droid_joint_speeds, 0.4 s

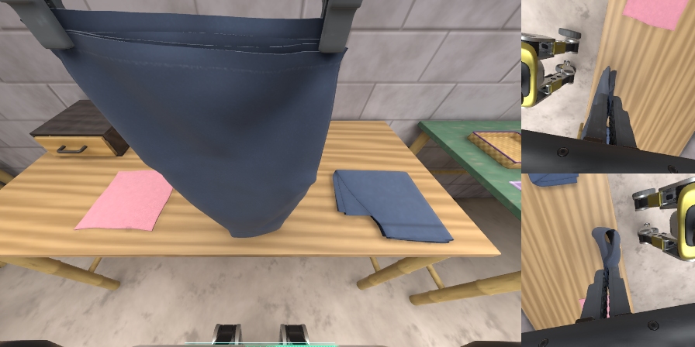R joints 140 25 -91 96 -43 103 -14, 310 -61 1304, 3 0 -100, -100 -1 -3, 5. L joints 144 44 -95 104 -45 110 -23, 309 175 1307, 4 0 -100, 100 1 4, 5. Torso joints 463. Base. Head 0 48. Camera 120 1 1335, 67 0 -74, 0 -100 0

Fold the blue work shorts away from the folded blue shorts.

[0.08, 0.23, 0.11, 0.34, 0.24, 0.02, 0.20, 0.94, 0.13, -0.05, 0.05, 0.22, 0.33, -0.09, 0.30, 0.94, 0.000, -0.001, 0.000, 0.001, 0.00, 0.00]
